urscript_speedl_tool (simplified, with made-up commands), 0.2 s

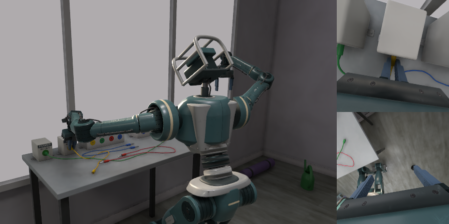R 366 198 1689, 0 100 0, 86 0 50, 110. L -532 511 1387, -26 92 29, 74 0 67, 12. Base. Camera 562, 0 21 98, 100 -2 0

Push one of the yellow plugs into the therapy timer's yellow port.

right: speedl(in_tool([0.000, 0.000, 0.000, 0.00, 0.00, 0.00]), a=5)
right: rq_move(0)
left: speedl(in_tool([0.000, 0.000, 0.000, 0.00, 0.00, 0.00]), a=5)
left: rq_move(255)
set_base([0.000, 0.000, 0.00])
